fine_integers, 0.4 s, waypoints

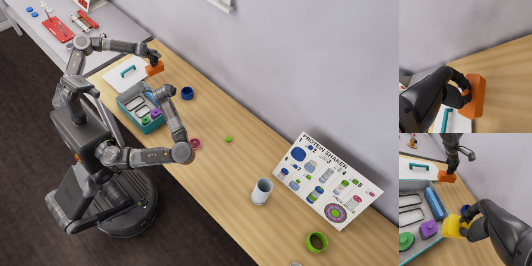R 465 -82 205, 3 12 -99, 81 57 9, 9, tips 14 33 124, 24 55 125, 6 58 126, -10 43 56, -22 42 51. L 621 234 131, -2 1 -100, -88 -48 1, 10, tips 15 -32 124, 24 -56 125, 6 -58 125, -10 -43 56, -22 -42 51. Base. Camera -88 -940 1435, 37 39 -84, 73 -68 0
46476,-8185,20487,-14238,-27545,-1903,907,1450,3257,12391,2369,5498,12518,607,5829,12563,-1049,4293,5608,-2215,4165,5061,62088,23440,13061,26994,-16053,-406,967,1464,-3223,12420,2387,-5578,12491,595,-5802,12495,-984,-4294,5616,-2194,-4198,5083,0,0,0

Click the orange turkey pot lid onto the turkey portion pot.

45907,-7510,20865,-14232,-27631,-1885,0,1467,4352,12105,2291,5096,12421,573,5014,12186,-1068,4310,5596,-2179,4166,5047,61592,24118,13327,27000,-16016,-309,0,1460,-4032,12218,2330,-5339,12505,605,-5147,12200,-993,-4315,5609,-2139,-4149,5126,-18,21,9
